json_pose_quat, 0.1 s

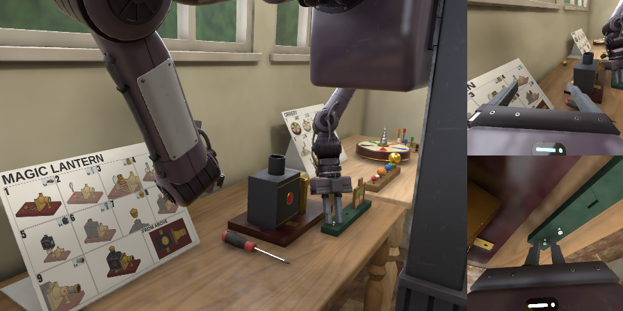R 200 -271 838, -27 24 -93, -67 -74 1, 20. L 368 148 1053, 59 -78 -19, -80 -54 -26, 110. Base. Camera -179 750 1292, 57 -78 -25, -81 -59 2
{"right": {"position": [0.200, -0.271, 0.838], "rotation": [0.063, -0.917, 0.354, 0.172], "gripper": 0.020}, "left": {"position": [0.368, 0.148, 1.053], "rotation": [0.203, 0.639, -0.435, 0.601], "gripper": 0.110}, "base": [0.000, 0.000, 0.000]}

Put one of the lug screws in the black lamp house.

{"right": {"gripper": 0.000}}
